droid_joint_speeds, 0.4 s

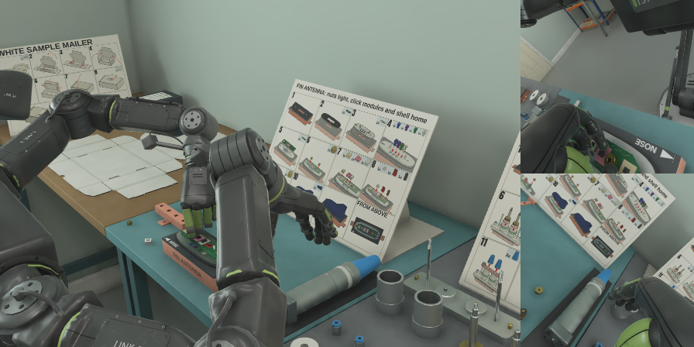R joints 109 72 -73 121 -90 88 -139, 410 -274 153, 0 1 -100, 98 18 1, 96, tips 15 -12 123, 21 106 124, 4 106 125, -13 107 122, -28 104 102. L joints 109 27 -103 88 143 -75 -72, 410 33 53, -3 1 -100, 57 82 -1, 8, tips 18 -30 106, 18 -63 108, 6 -44 72, -10 -40 62, -21 -39 56. Torso joints 229. Base. Camera -93 -928 641, 53 75 -40, 80 -59 -6

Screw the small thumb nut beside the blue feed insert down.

[0.00, 0.00, 0.00, 0.00, 0.00, 0.00, 0.00, 0.00, 0.000, 0.000, 0.000, 0.000, 0.000, 0.000, 0.000, 0.000, 0.000, 0.000, 0.000, 0.000, 0.000, 0.000, 0.000, 0.70, 0.25, -0.69, 0.83, -0.52, 1.35, 2.02, 0.91, 0.000, 0.000, 0.000, 0.000, 0.000, 0.000, 0.000, 0.000, 0.000, 0.000, -0.001, 0.003, -0.001, 0.000, 0.005, 0.000, 0.000, 0.000, 0.000]
